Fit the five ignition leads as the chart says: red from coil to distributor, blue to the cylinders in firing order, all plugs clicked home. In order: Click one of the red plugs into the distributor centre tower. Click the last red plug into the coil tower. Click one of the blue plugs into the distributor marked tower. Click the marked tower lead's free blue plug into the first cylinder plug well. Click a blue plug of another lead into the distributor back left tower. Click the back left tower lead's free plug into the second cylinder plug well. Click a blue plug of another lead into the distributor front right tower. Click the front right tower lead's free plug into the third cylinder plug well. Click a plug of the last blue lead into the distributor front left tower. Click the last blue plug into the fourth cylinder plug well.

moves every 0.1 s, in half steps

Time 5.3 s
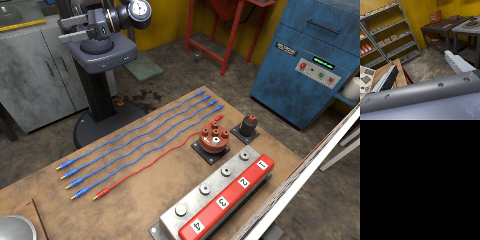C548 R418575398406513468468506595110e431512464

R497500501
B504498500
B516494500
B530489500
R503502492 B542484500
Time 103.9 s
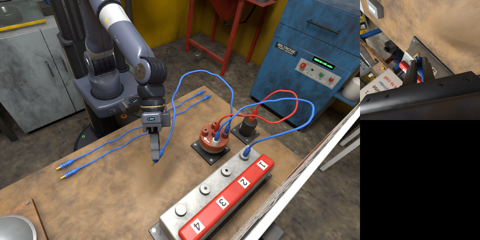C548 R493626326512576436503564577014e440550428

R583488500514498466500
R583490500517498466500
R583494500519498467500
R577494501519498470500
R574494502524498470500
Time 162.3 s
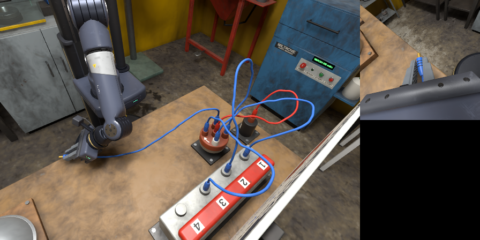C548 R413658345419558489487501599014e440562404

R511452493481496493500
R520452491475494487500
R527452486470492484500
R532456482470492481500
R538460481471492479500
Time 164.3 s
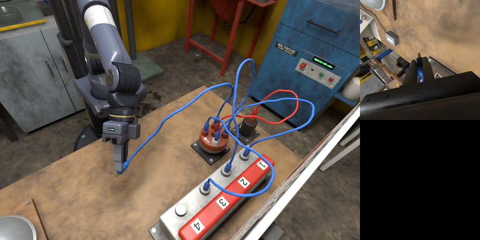C548 R470626316499577436522562575014e436551424

R566490466507498462500
R565492468511498464500
R562494468514498466500
R560496469516498467500
R559496471519498467500
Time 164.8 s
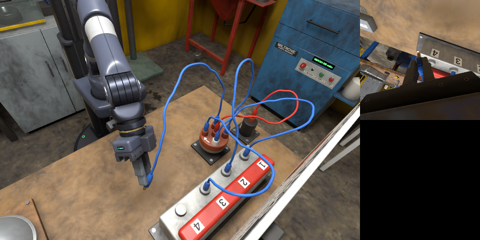C548 R487624307526579445539543581014e439556413

R555500473522500469500
R551502475523500472500
R548504476524500473500
R542506479527500477500
R536510480523498482500
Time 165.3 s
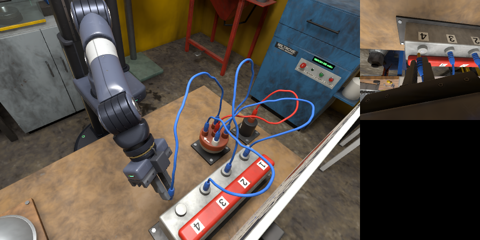C548 R501626299547581464547512587014e443567399

R531512484517498487500
R526514488511500493500
R521514489
R510508495
R503502499
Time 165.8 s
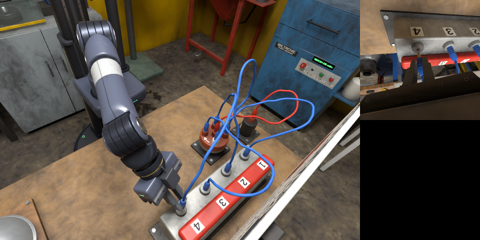C548 R508630296552581471547501588014e446576391

hold
hold
hold
hold
hold
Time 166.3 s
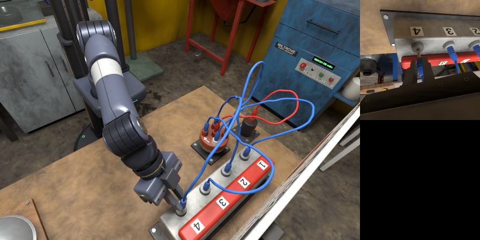C548 R508630296552581471547502588014e446576391

hold
R499498502501500498500
R496502502
R496506502499500497500
R496506502
R498508503
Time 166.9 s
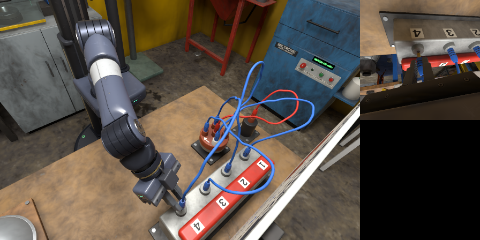C548 R507631296553580471547501588014e446576391

R499510502
R499510502
R499508502
R499510502
R499512502
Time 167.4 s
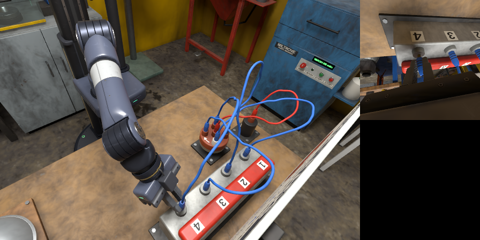C548 R508634296553580471547501588014e446576391

R499516502
R498516499
R498516499
R500520500
R500524500
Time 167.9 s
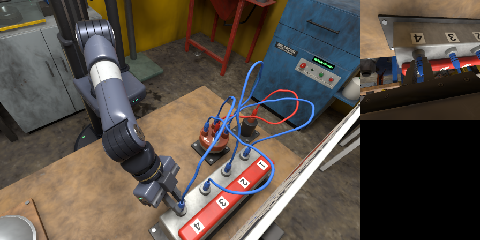C548 R508635296554579471547501588014e446576391

R500528500
R498530499
R498528499502502504500
R498534499
R500500500502500501500
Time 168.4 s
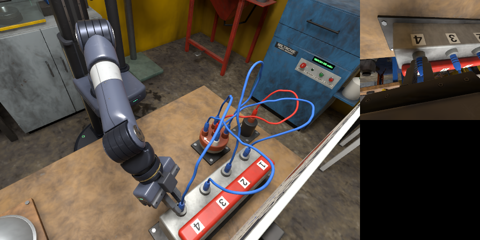C548 R508636296554578470547501588014e446576391

hold
hold
hold
R498500499
hold
R498502499501500503526
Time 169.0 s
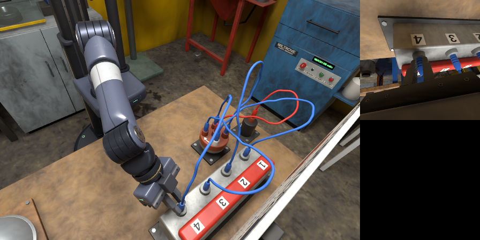C548 R508636296554579471547501588015e446576391

hold
hold
R498496503500502500500
hold
R499498502500500500500
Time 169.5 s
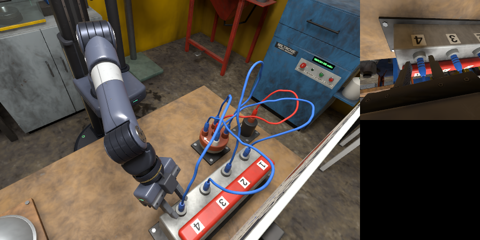C548 R508637296553580471547501588040e446576390

R495496504
R480488513
R464480520
R457474523
R455472526
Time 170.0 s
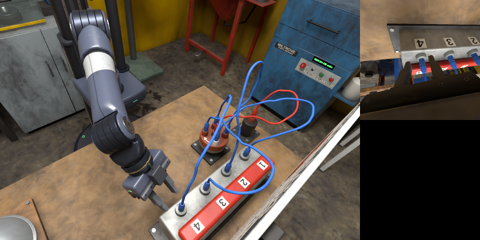C548 R500632300553580471547501588040e442571394

R452470531
R449468532
R450464535
R450464535499500497500
R450464535499500494500
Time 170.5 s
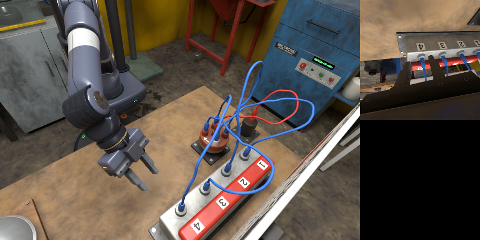C548 R487624309554579471547500588040e434560405

R450466535495500492500
R453466534493500489500
R454466532492500483500
R456466532491500480500
R459468531492500483500
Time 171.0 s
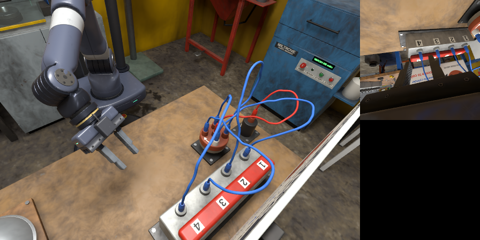C548 R474615318564568465547500588040e426552418

R464472527495500490500
R470478521
R484488511499500497500
hold
hold
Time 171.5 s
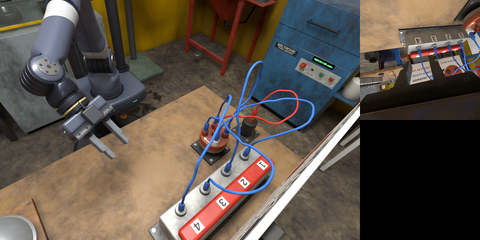C548 R469611322567565464548500588040e423549424

hold
hold
hold
hold
hold
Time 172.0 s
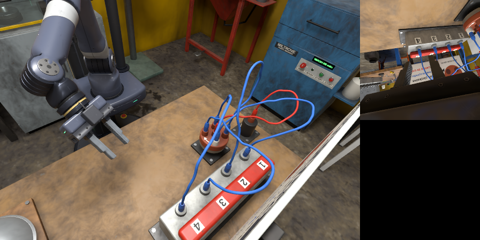C548 R469611322567565464547500588040e423550423

hold
hold
hold
hold
hold
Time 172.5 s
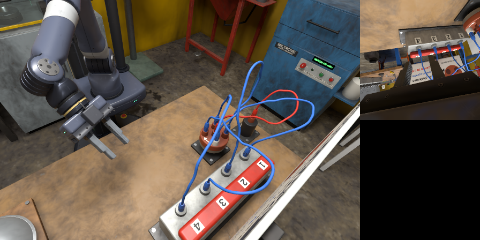C548 R469611322567565464547500588040e423550423

done
